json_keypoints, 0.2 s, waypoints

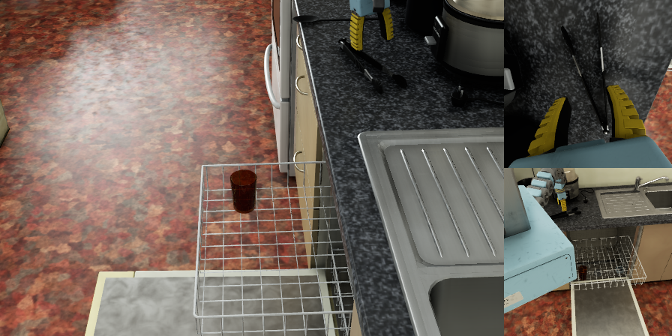R 730 -421 421, 15 -5 -99, -98 9 -15, 61. Base. Camera -164 -1561 1109, 35 72 -60, 89 -45 -2
{"arm": {"points": [712.5, -414.5, 540.0, 770.0, -424.5, 427.5, 689.8, -417.3, 415.3]}, "base": [0.0, 0.0, 0.000]}

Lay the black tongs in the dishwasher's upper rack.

{"arm": {"points": [706.8, -407.2, 506.6, 763.9, -416.9, 394.0, 684.3, -409.7, 382.0]}, "base": [0.3, 0.4, 0.000]}
